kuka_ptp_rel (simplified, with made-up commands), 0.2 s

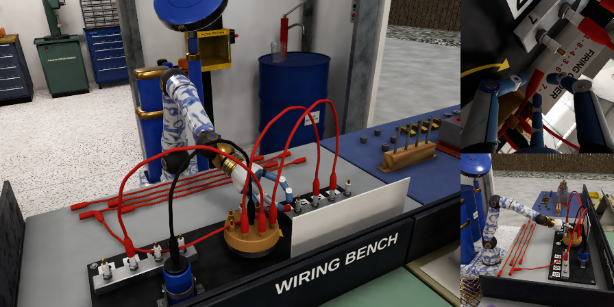R joints -10 8 -10 106 84 25 -99, 657 108 85, 81 41 -43, 35 26 90, 38, tips 0 -27 146, 23 13 146, -24 14 146. Torso joints 267. Base. Camera 1258 -283 592, -82 36 -45, 42 91 -4

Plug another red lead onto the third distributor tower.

GRIP(29.0)
SET_thumb({thumb_x 0.0, thumb_y 3.5, thumb_z 0.0})
SET_index({index_x -3.0, index_y -1.5, index_z 0.0})
SET_middle({middle_x 3.2, middle_y -1.6, middle_z 0.0})
